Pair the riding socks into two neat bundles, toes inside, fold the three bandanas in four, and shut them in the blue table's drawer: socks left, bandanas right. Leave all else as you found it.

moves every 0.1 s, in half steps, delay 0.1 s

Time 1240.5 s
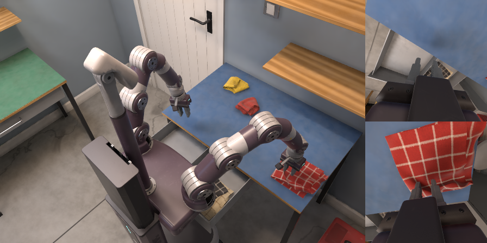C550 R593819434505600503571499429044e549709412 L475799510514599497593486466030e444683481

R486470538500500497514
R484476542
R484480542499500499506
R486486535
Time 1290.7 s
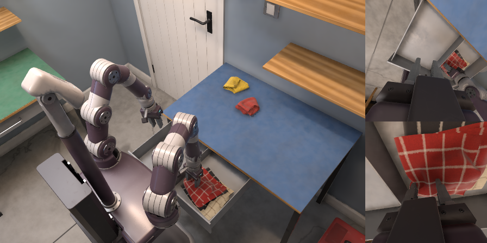C550 R480855442493599493571500429049e480729434 L440799495514599497593486466030e410683466

R499510499
R500510497
R500510497
R499510499
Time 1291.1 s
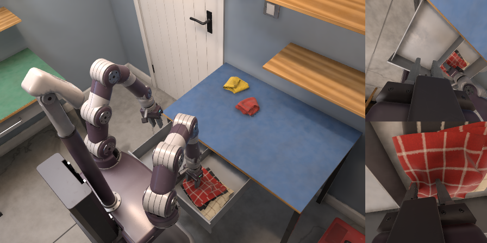C550 R480857441493599493571500429049e480731435 L440799495514599497593486466030e410683466

R499510499
hold
hold
hold
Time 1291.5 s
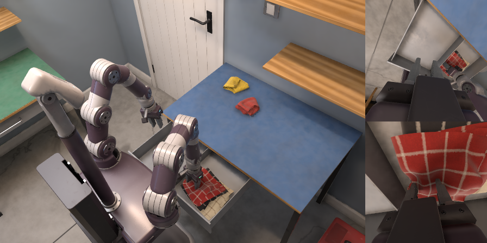C550 R479859441493599493571500429049e480733435 L440799495514599497593486466030e410683466

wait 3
R500488500499500501500
R500474500
R501458499
R503448500
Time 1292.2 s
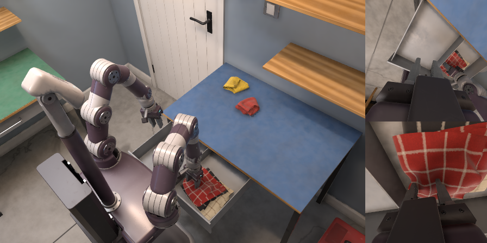C550 R480855442492599492571500429049e480728434 L440799495514599497593486466030e410683466

R506444503
R507446505499500501500
R510446508497500503500
R511448509
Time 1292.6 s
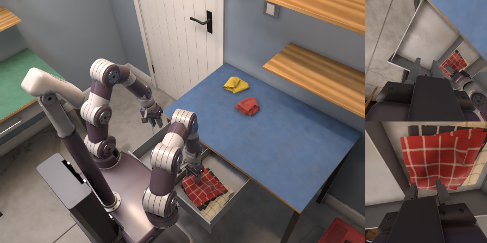C550 R481843443492599492571500429049e480717430 L440799495514599497593486466030e410683466

R512448513499500501500
R515448513497500503500
R516452515
R516458515
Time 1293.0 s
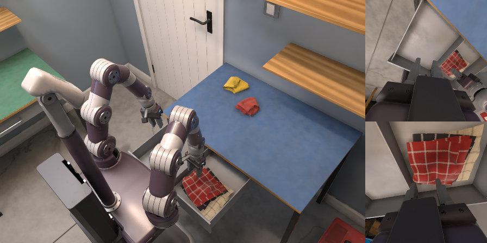C550 R484832446490599490571500429049e480710426 L440799495514599497593486466030e410683466

R512470511499500501500
R510480508
R504488504
hold
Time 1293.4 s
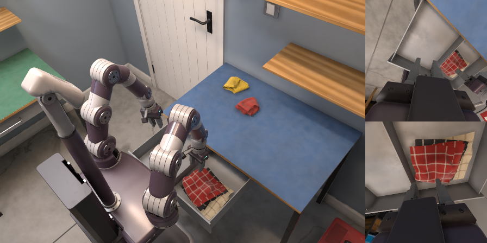C550 R487826448490599490571500429049e480707425 L440799495514599497593486466030e410683466

R499498499
hold
R502500496500500500494
R512504492
R523508487500500500484
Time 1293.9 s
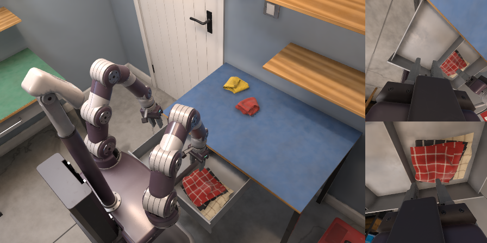C550 R487826448490599489571500429043e481708425 L440799495514599497593486466030e410683466

R535514482499500499500
R539522478497500497489
R539526478
R538526476499500496490
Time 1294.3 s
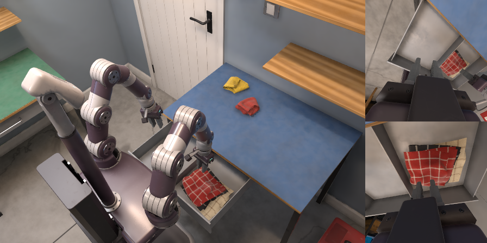C550 R495830444490599488571498429022e487711424 L440799495514599497593486466030e410683466

R534528478
R528532480499500496489
R525534483
R522534483497500497500
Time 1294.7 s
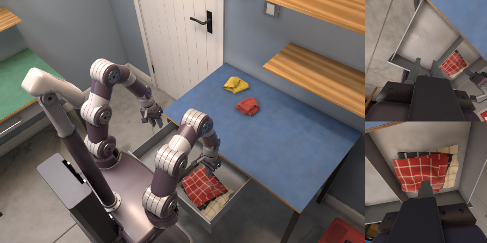C550 R502837440492599487570496429000e492717424 L440799495514599497593486466030e410683466

R518536484
R513538485
R509538486
R508536490
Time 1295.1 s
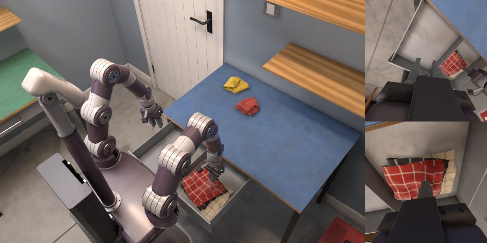C550 R506846437493599486570495429000e496724425 L440799495514599497593486466030e410683466

R505528493501500499500
R503518494
R500508497
hold
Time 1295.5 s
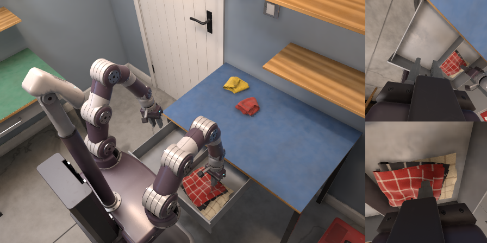C550 R507851436493599487570495429000e498728426 L440799495514599497593486466030e410683466

hold
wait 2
R501500499
R501504499
R499508499
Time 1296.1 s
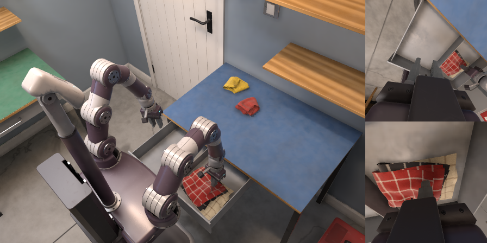C550 R507852436493599487570495429000e498729426 L440799495514599497593486466030e410683466

R499510499
R500510500
R500510500
R499510499
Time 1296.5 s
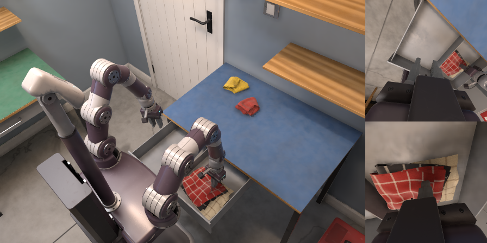C550 R507854436493599487570495429000e498731427 L440799495514599497593486466030e410683466

R499510499
R500510500
R500510500
R500510500
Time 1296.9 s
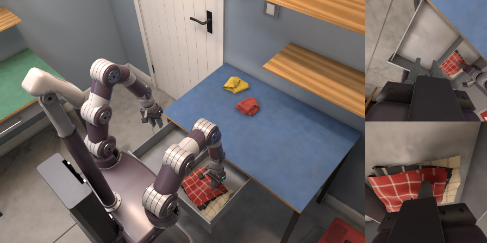C550 R507857436493599487570495429000e499733427 L440799495514599497593486466030e410683466

R499510499500498497500
R500510497
R500508497500500500500
R499506499
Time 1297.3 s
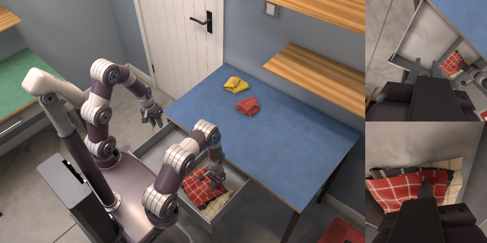C550 R507859436495599486571494430000e499736428 L440799495514599497593486466030e410683466

R499498499
hold
hold
hold
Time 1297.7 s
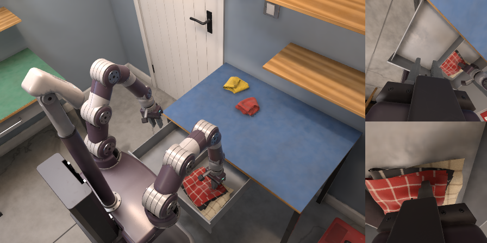C550 R507859436494599486571495430000e499735428 L440799495514599497593486466030e410683466

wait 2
R500500500
hold
R503500500
R506500500
R507500502
R507500502
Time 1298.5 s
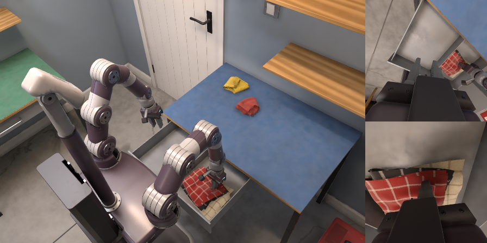C550 R508859436494599486571495430000e499736428 L440799495514599497593486466030e410683466

R508500503
R508500503
R511500503
R513500505
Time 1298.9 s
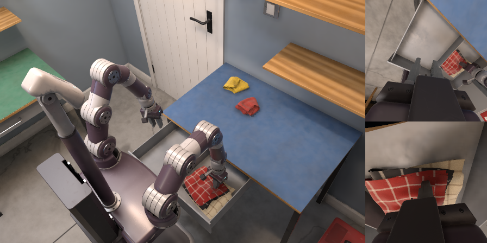C550 R509859437494599486571495430000e500736428 L440799495514599497593486466030e410683466

hold
hold
hold
hold
R500488497
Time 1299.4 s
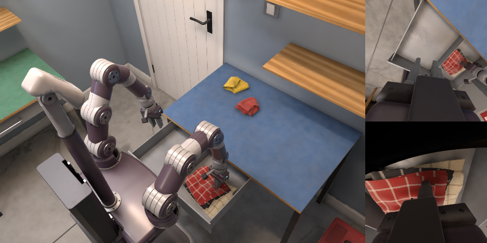C550 R511859438494599486571495430000e501737427 L440799495514599497593486466030e410683466

R500476497500500500514
R499464499501500501508
R497456497503500500503
R495452488
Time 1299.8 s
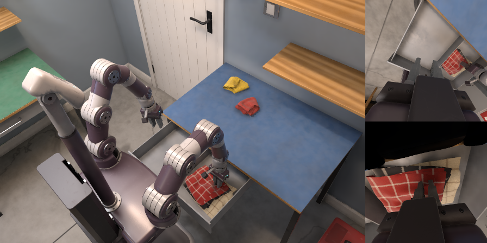C550 R511854438494599487571495430006e500730426 L440799495514599497593486466030e410683466

R494452481501500499512
R497454481503500500500
R498454483503500500503
R499452487503500500500
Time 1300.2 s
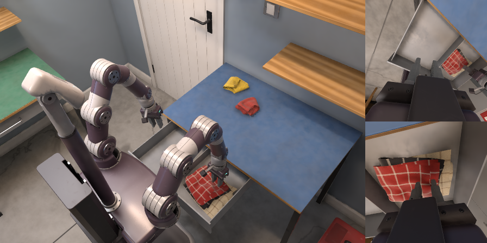C550 R510844435495599490571496429030e498720421 L440799495514599497593486466030e410683466

R502452490503500500500
R505452493503502500500
R506452495503500500500
R506452495503500500500
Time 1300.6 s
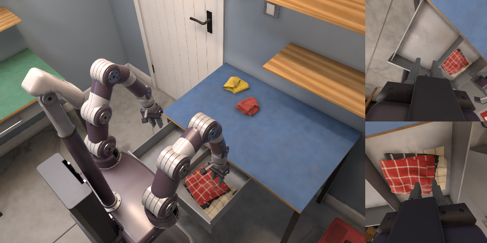C550 R511833433495600492570498429030e496711416 L440799495514599497593486466030e410683466

R506452495
R506456495503500500500
R506460495
R504470496
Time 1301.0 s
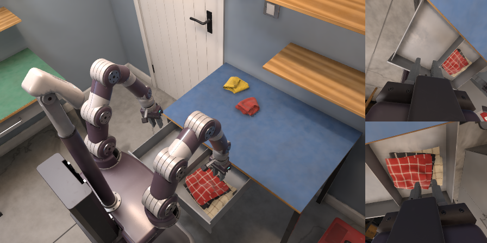C550 R513823432495600495571500429030e494703411 L440799495514599497593486466030e410683466

R503480497
R501490499
R500496500501500501500
hold
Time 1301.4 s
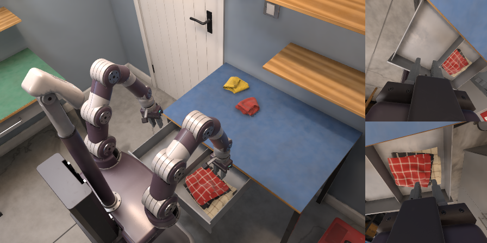C550 R513820432495600495571500429030e493702410 L440799495514599497593486466030e410683466

hold
hold
B507502500
B518505500
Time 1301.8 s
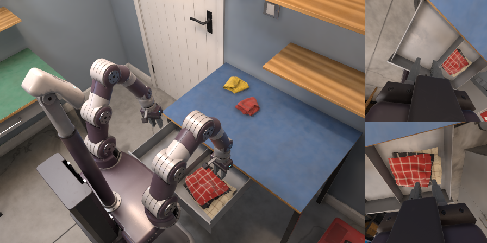C550 R513820432494600495571501429030e494702410 L440799495514599497593486466030e410683467

R501500501 B530508500
B541510499
B550512499
B557514499
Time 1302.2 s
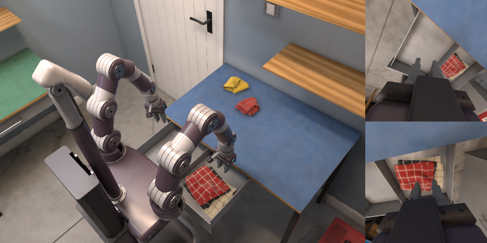C550 R519819442495600496571501429030e500702420 L446798505514599498593486466030e416683476

B560515499
B560515500
B558515500
B553514499
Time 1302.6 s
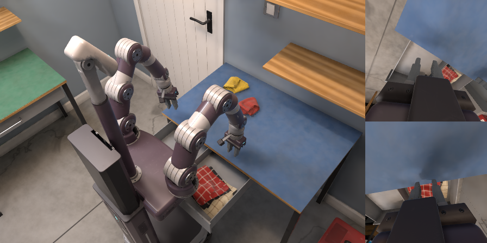C550 R535820467494600495570500429030e517702448 L462799531514599497593486466030e433683504

R497498497 B545511499
B534508500
B522506500
B510503500
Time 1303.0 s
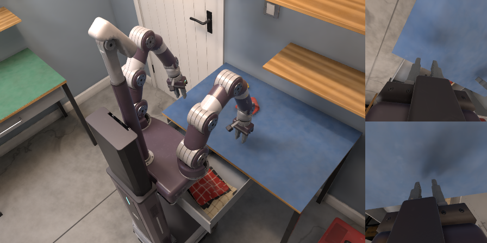C550 R545820483494600495570500429030e525701461 L471799547514599497593486466030e441683518

hold
hold
hold
hold
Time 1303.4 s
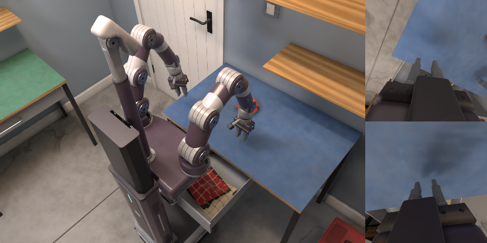C550 R545819484495600495570501429030e525702462 L471798547514599497593486466030e442683518

hold
hold
hold
hold
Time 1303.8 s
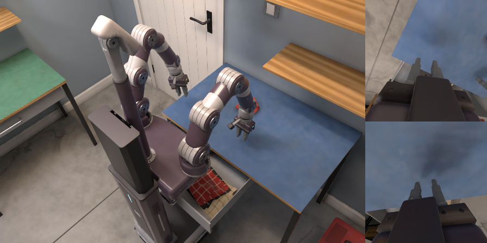C550 R545820484494600495570501429030e525702462 L472799548514599497593486466030e442683518

hold
R500492506501494499505 L512498510501502499505
R499486514502486496500 L527498524503504497500
R500480521500478494500 L541500536503504497500
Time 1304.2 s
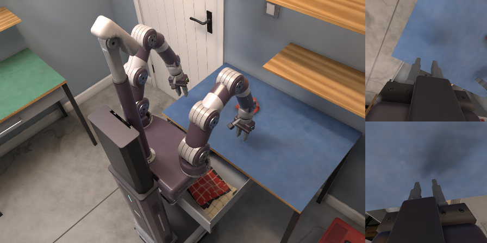C550 R545819485495600496573500431035e524701462 L474799549515599498592486465035e443684520

R502478526502472493504 L550500543503504494504
R503476530505470493500 L555498545505506493500
R503476530503470494503 L555498545507506493503
R502478528502470493500 L553498543507506493500
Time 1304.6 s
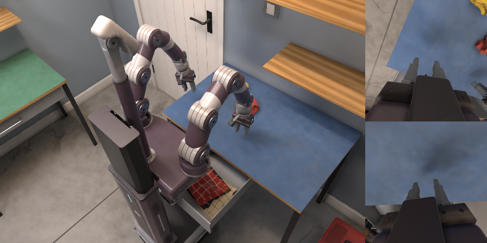C550 R546814491501600497585497448042e520699463 L485799559517598500591484461042e449689525

R502482528502470493504 L552498542505506493504
R503484530503470492500 L551498540505506493500
R504484531503470492503 L551498538506506495503
R504486531503470494500 L549498536506506495500
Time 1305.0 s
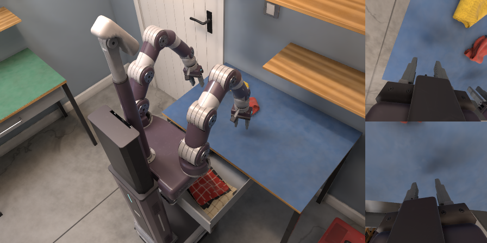C550 R547811498507600499595493469049e517697464 L496799568521598502588482456049e454694530

R503490530503470494504 L548498535506506492504
R503492530502470493500 L547498533506506492500
R504492531503472492500 L545498532505506493500
R506494533503472492500 L543500529505504493500
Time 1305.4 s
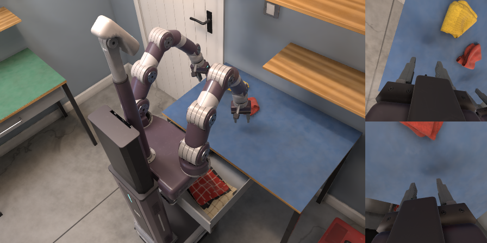C550 R547809505512599503599488491053e516698466 L506799576525597504585480451053e458699533

R506496533502470493500 L543502526503504494500
R506498533502470493500 L543502526503504494500
R506500533502470493504 L540504523500504494504
R506500533502470493500 L539508522500504494500
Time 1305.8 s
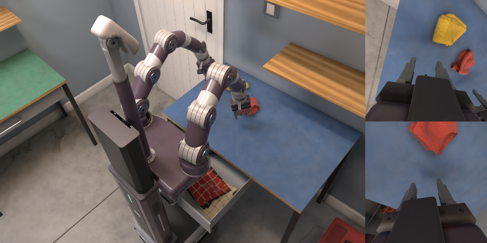C550 R549808513516598507598483513056e515700469 L515800582529596505583478448053e463705537

R504502531502470493497 L540510520500504494500
R506502533502470493500 L540512520500504494497
R507502534502470493500 L537514517499504496500
R508504536502470493500 L536516516499504496500
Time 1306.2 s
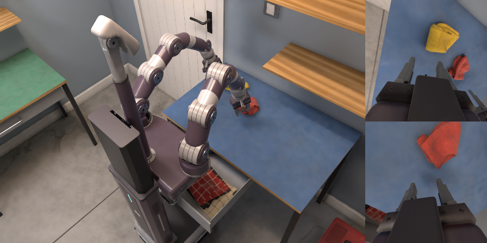C550 R550809520519597512591478535054e516702472 L524803587532595503580475446054e467714541

R507506534502470493500 L536518516500502494500
R507508534502470493500 L536520513500502494500
R507508534502472493500 L535518511500504494500
R507508531502474493500 L532518508500504494500
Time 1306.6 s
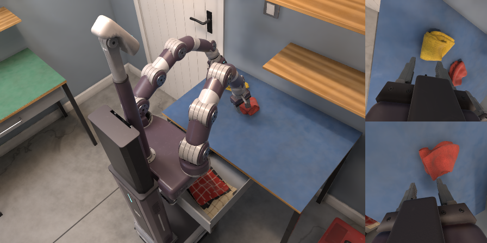C550 R552811528521596517580474554054e517706476 L532807591534594501578472444054e471723544

R507508529502476493500 L527518505
R503508521502482496500 L520512504500502497500
R502504514500488497500 L513506502500502497500
R501502504501494499500
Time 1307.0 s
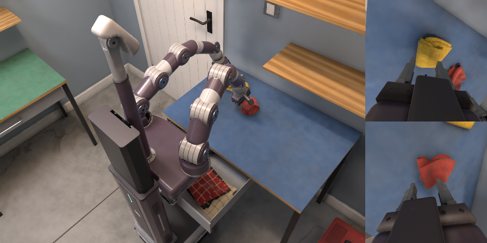C550 R553813534521596520569471566054e517709478 L538811593536593500576470443054e473730545

R500498500
L499498499
hold
hold
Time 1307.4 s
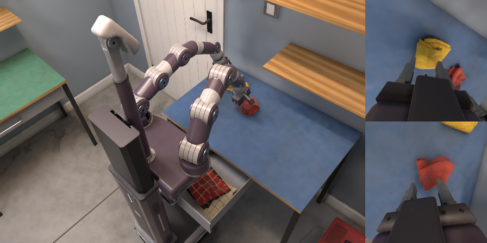C550 R553813535521595521568470567054e518709478 L538811593537593500576470442054e474730545

R500502500 L500502500
R501504501 L503506500
R503506500 L504508502
R503506500 L504508502
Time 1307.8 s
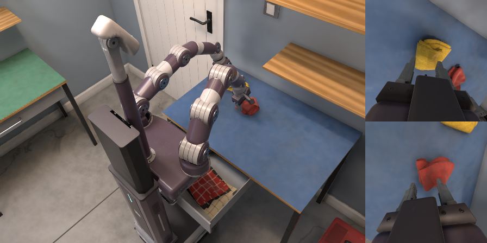C550 R554814535521595521568470567054e518710479 L539812593537593500576470443054e474733546

R500506500 L501508501
R500506500 L501508501
R501506501 L504508502
R503508500 L503508500
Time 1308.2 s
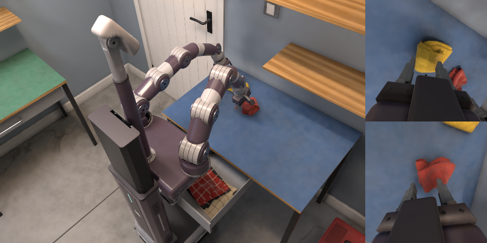C550 R554816536521595521568470567054e519712480 L539815594537593500576470443054e475736546

R501508499 L501508499
R501508499 L500508500
R500508500499498499500 L500510500
R500508500 L500510500
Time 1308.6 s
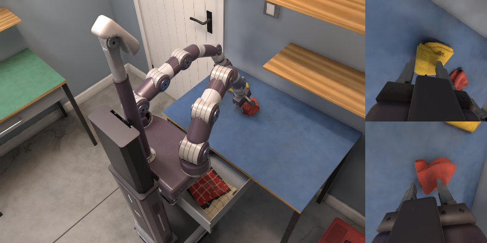C550 R555818536521595521568470567054e519713481 L540817594537593500576470443054e475738547

R499508499500500500500 L500508500
R499508499 L500508497
R500508497 L499508496
R500508497 L499510499
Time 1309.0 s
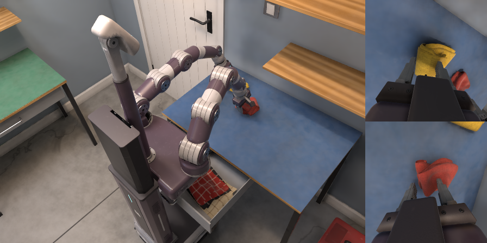C550 R555820536521595521567470567054e520715481 L540820595537593500576470443054e475740547

R499510499 L499510499
R499510499 L499508499
R499508499 L499508499
R499508499 L499508499
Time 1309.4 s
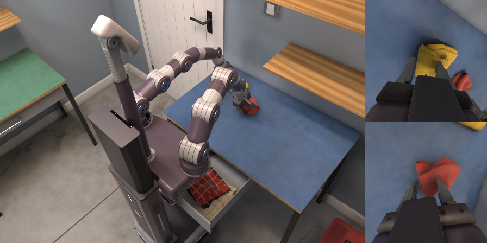C550 R555823536521595521567470568054e520717482 L540822595537593500576470443054e475742547

R499510499 L497510497
R499510499 L499510496
R500510497 L500508497
L499504499
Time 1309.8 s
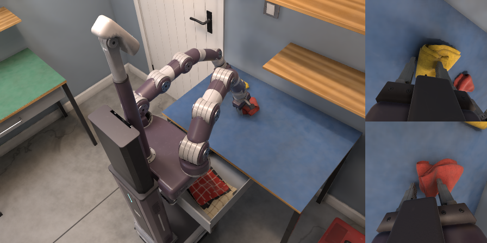C550 R555825536521595521567470568054e520718483 L540824595537593500576470443054e476744547

hold
L497500497
hold
hold
R500500500 L500500497
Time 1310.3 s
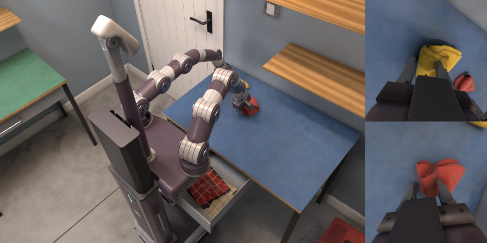C550 R555825536521595521567470567054e520718483 L540825595537593500576470443054e476744547

R499502501 L499502496
R499504501 L499502496
hold
R500502497 L500502497
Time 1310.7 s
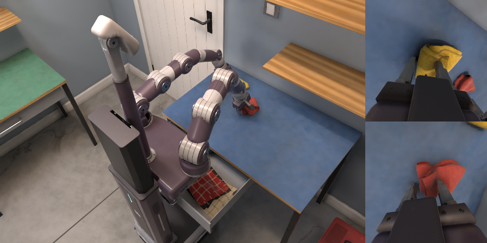C550 R555826536521595521567470567054e520719483 L540825594537593500576470443054e476745547

R500502497
hold
R500502500
L500502497
